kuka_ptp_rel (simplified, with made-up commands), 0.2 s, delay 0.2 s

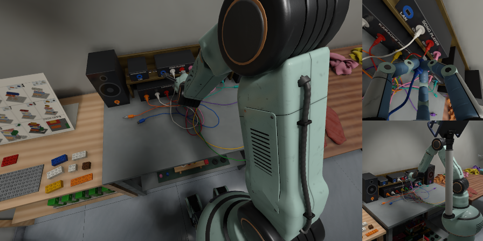R joints -11 24 124 30 -40 46, 582 38 195, 86 -15 -49, 8 -90 42, 8, tips 0 -15 145, 4 2 145, -12 10 146. Torso joints 260. Base. Head -15 58. Camera 40 192 714, 51 -14 -85, -26 -97 0

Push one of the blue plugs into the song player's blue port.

PTP_REL {A1 -1.74, A2 3.41, A3 -5.14, A4 1.41, A5 1.49, A6 -1.20}
GRIP(0.0)
